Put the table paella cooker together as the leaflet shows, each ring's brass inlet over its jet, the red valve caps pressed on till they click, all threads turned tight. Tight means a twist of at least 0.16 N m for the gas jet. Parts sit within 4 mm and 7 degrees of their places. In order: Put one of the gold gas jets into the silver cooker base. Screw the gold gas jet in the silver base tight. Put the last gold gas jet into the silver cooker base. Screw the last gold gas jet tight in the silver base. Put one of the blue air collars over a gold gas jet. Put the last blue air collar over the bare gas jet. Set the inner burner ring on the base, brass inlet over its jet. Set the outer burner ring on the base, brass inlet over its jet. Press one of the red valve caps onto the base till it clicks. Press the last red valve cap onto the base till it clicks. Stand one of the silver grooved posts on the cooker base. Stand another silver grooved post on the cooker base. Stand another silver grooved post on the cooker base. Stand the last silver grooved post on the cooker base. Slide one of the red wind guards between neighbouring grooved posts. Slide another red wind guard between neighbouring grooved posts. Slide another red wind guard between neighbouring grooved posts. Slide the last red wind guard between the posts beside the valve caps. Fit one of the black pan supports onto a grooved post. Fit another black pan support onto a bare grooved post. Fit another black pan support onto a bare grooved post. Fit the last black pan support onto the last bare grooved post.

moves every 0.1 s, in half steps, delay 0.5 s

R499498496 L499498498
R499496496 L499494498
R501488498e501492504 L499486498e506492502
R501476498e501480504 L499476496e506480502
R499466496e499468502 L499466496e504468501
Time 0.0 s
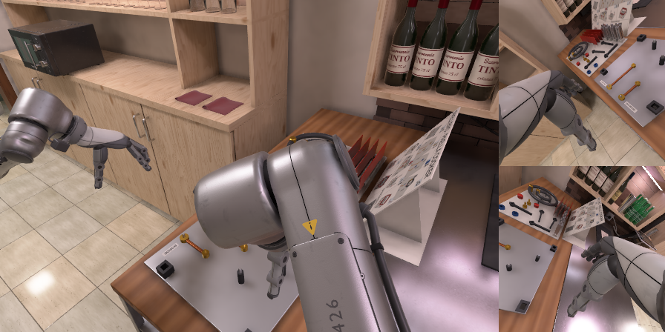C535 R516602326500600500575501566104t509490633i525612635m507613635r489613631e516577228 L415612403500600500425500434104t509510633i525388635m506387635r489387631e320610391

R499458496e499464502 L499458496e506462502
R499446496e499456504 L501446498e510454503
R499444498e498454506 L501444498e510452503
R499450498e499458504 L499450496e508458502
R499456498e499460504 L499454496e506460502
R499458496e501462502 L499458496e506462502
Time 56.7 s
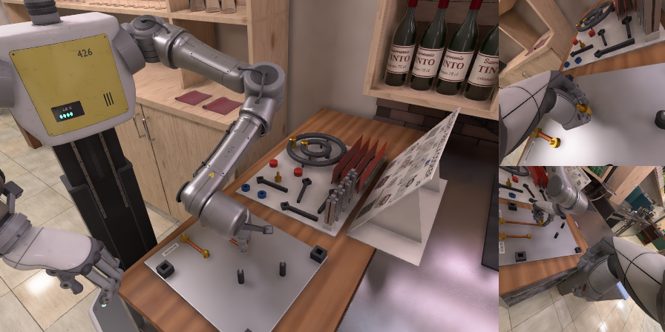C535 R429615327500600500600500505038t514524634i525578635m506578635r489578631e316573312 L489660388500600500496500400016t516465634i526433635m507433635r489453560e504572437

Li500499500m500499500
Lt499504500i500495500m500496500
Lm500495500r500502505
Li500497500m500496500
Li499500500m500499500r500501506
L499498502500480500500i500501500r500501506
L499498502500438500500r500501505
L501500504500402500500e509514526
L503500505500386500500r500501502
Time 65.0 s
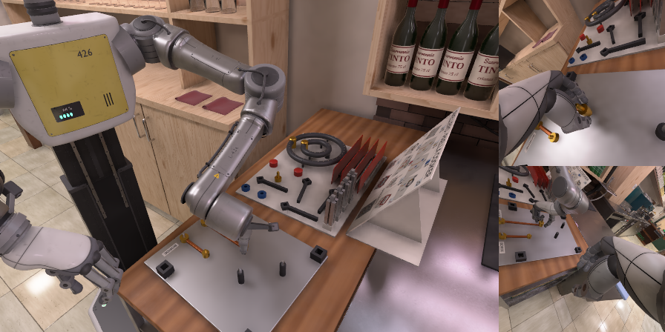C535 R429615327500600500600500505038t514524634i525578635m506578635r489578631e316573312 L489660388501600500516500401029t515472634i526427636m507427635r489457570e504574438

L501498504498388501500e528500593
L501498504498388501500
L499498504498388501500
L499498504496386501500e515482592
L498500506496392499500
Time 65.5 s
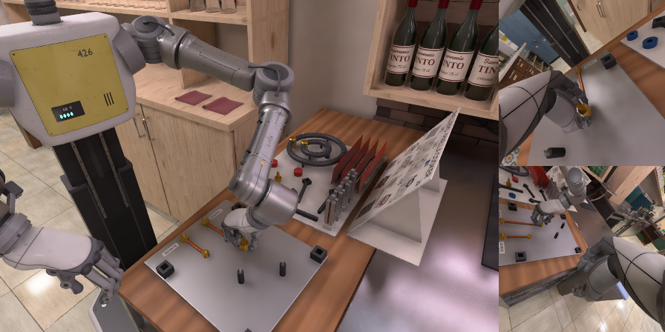C535 R429615327500600500600500505038t514524634i525578635m506578635r489578631e316573313 L489660388501600501591499458028t515472634i526427636m507428635r489457571e510576453

L495498505496402501500e496522586
L489498501495408503500e474588592
L491498502496404501500e452630588
L495498503496396499500
L498498501495390496500
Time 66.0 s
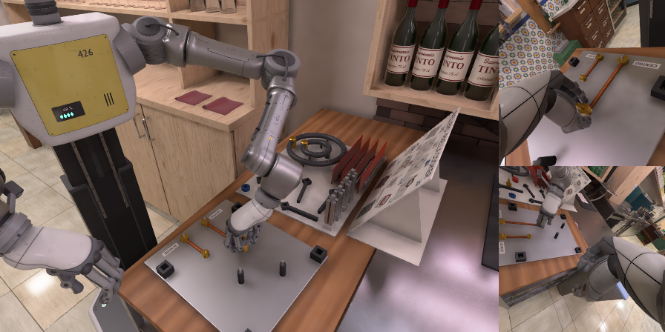C535 R429615327500600500600500505038t514524634i525578635m506578635r489578631e316573312 L489661388502600502585498553028t515472634i526427636m507428635r489457571e516574477

L498498499495392496500
L498498499497426497500
L498498499499468498500
L498498499499494496500
hold
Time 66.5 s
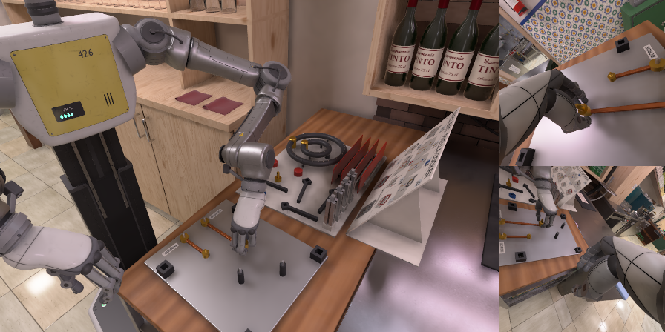C535 R429615327500600500600500505038t514524634i525578635m506578635r489578631e316573312 L489660388499600502515498599028t515472634i526427636m507428635r489457571e509593497

hold
L499498504500500500500
hold
Lt500498500i500505499m500503500
L498498499t501496500i500506499m500504500
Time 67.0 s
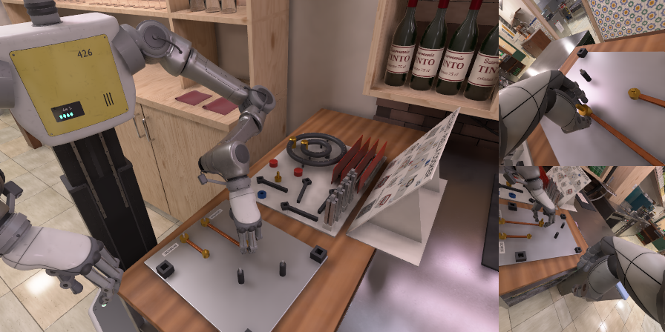C535 R429615327500600500600500505038t514524634i525578635m506578635r489578631e317573312 L489660388500600500464500593028t515472634i526427636m507428635r489457571e498610499

Li500506500m500504500
Lt501497500i499504500m500504500
Lt500501500i499504500m500504500
Li499500500m500505500
Lt500493499i499504499m499502499
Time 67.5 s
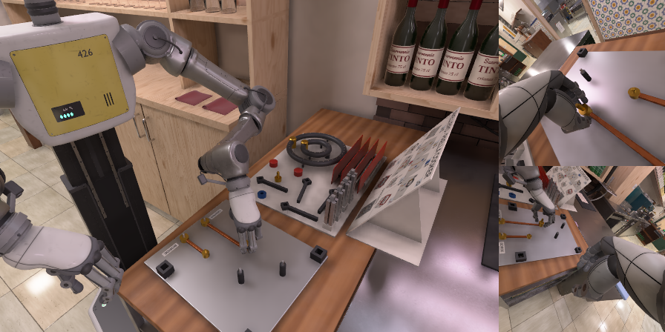C535 R429615327500600500600500505038t514524634i525578635m506578635r489578631e317573312 L489660388500600500464500593027t515471634i526428636m507428635r489457571e498610499

Lt501484496i499508497m499506497r500500497
Lt501483495i499509497m499507496
Lt501485496r500500497
L499498502500520500500t501485496i499509497m500508497r500500497
L497500503502562501500t501484495r500500497
L497500503501596502500t501484495i498509497r500500497
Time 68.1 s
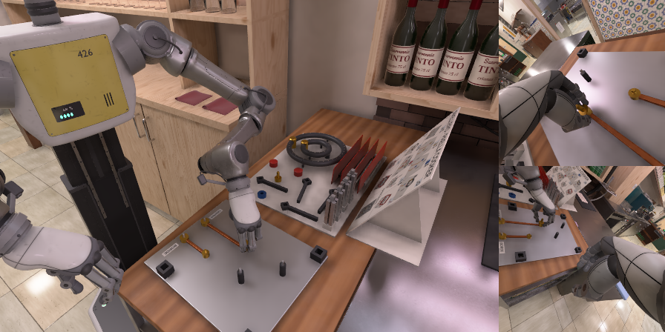C535 R429615327500600500600500505038t514524634i525578635m506578635r489578631e317573312 L489660388500600500464500593019t515469634i525434635m507434635r489457571e498611499

L497500503501608502500t501482495i498510497m500509497r500499497
L499500504499606502500t501478493i498512496m500510496r500499497
L501500504499600502500t501478493r500499497
L503500503501596502500t501478493r500499498
L503500503501600502500t501478493
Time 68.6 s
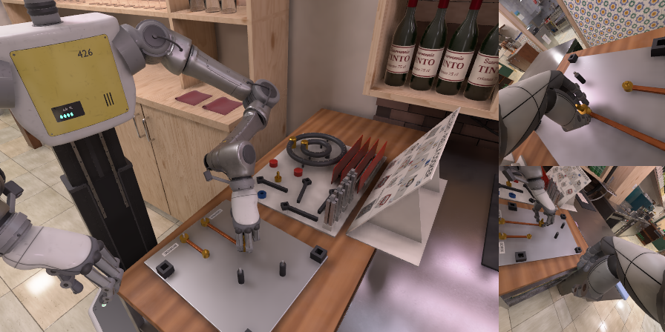C535 R429615327500600500600500505038t514524634i525578635m506578635r489578631e317573312 L488660388501600501490499600016t516467634i526435635m507434635r489456565e502605499

L499500502501608502500t501479493i497512496r500498499
L499498502501614502500t501479493
L499500502501616502500t501479493
L500500500502614501500t501479493
L500498500502612499500t501479493e470500387
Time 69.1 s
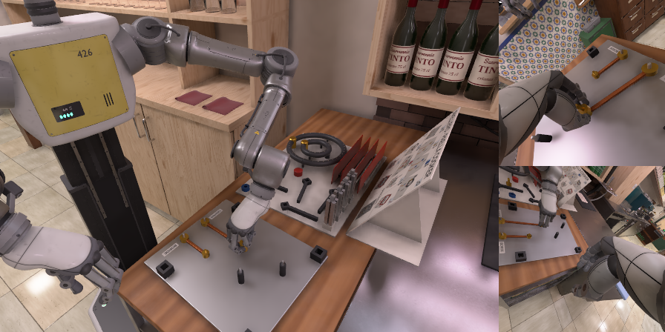C535 R429615327500600500600500505038t514524634i525578635m506578635r489578631e317573312 L489661388502600500572499570016t516467634i527435635m507434635r489455561e516576486

L500500500502590499500t501479493
L500500500504568499500t501479493
L499500502502552499500t501479493
L499498502501548498500t501479493
L499500502501548498500t501479493
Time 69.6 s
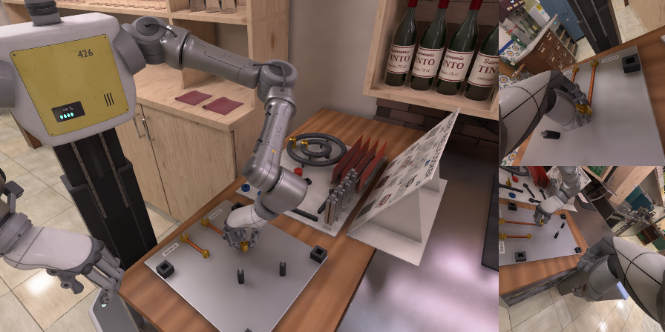C535 R429615327500600500600500505038t514524634i525578635m506578635r489578631e317573312 L489661388500600499598500479016t516467634i526435635m507434635r489453560e513578463

L500500500501550498500t501479493i497513495
L500498500501548498500t501479493m499509496e485494465
L500498500500548500500t501480493i498514495
L500498500500548500500t501480493
L501498502501550498500t500480493i498516495m500507497
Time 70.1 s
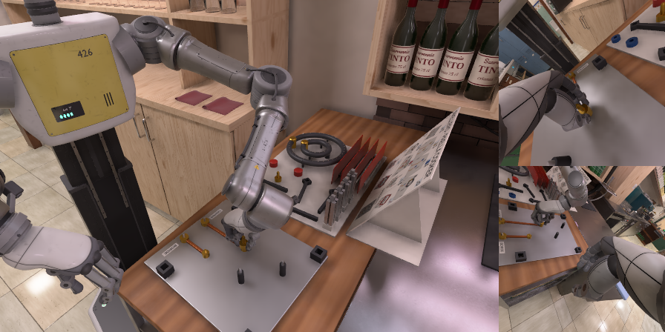C535 R429615327500600500600500505038t514524634i525578635m506578635r489578631e317573312 L489660388499600500572500430016t516466634i526434636m507435635r489453560e508578448

L501498502499548498500t500481493
L499498502501546498500t500481493
L499498502500532500500t500481494
Lt500482494i496516494
Lt500482494
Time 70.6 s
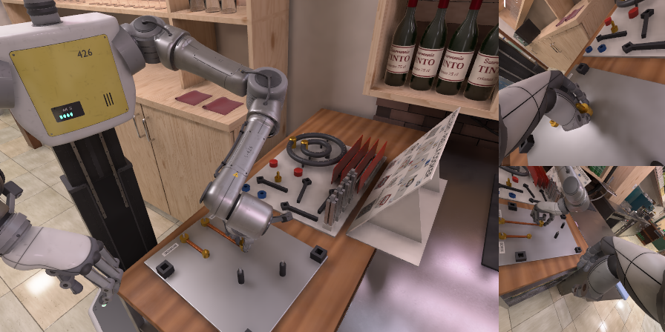C535 R429615327500600500600500505038t514524634i525578635m506578635r489578631e316573312 L488661388499600500537501407014t516465634i527433636m506436634r489453560e505577441

Lt500481494
Lt500485495i498513495m500505498
Lt500494498i499505498m500502499
Lt500501500i500499500m500499500
hold
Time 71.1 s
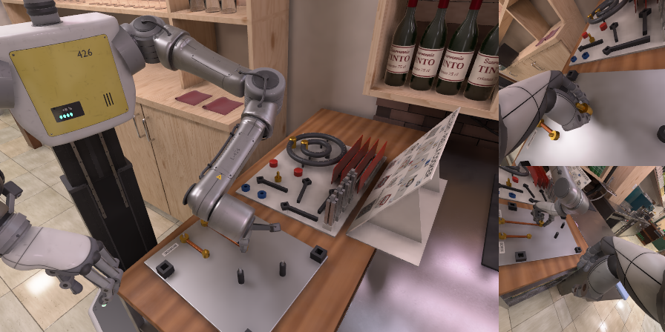C535 R429615327500600500600500505038t514524634i525578635m506578635r489578631e316573312 L488661388500600501511501401014t516465633i526433636m506436634r489453560e504576438

Lt500501500m500499500
Li499500500m500499500
Lt500502500i500498500m500497500
Lt499507500i500492500m501492500r500501503
Lt499507500i500492499m501490500r500503506
Li499496499m501493500r500503507
Lt500501500m501498500r500502507
L499496504i500502500
L499494504r500500503
L499494502
